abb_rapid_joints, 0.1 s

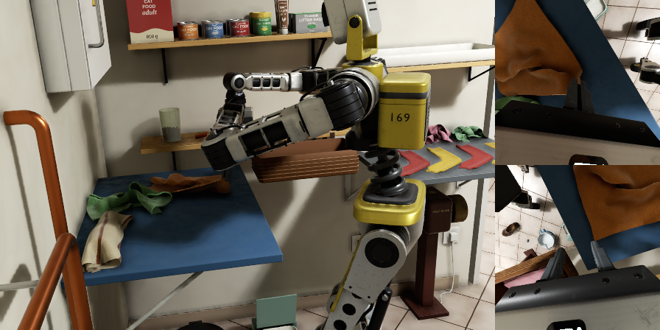R joints 76 39 -74 93 80 -96 -60, 482 -181 129, 1 1 -100, 93 36 1, 51. L joints 68 10 -79 89 58 -90 -36, 457 -30 66, 19 -7 -98, -92 34 -20, 3. Torso joints 442. Base. Camera -183 1299 588, 37 -87 -31, -92 -38 -5
T_ROB_R: MoveAbsJ [76.3,39.2,-74.3,92.9,79.9,-96.4,-59.5], vmax, fine, tool0;
T_ROB_R: g_MoveTo 50.5;
T_ROB_L: MoveAbsJ [67.7,10.4,-78.6,88.9,58.2,-89.6,-35.8], vmax, fine, tool0;
T_ROB_L: g_MoveTo 3.5;
Set_torso [442.2];
Set_base [0.0,0.0,0.0];

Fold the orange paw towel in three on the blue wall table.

T_ROB_R: MoveAbsJ [76.5,37.9,-74.9,88.9,79.1,-95.1,-71.4], vmax, fine, tool0;
T_ROB_L: g_MoveTo 5.3;
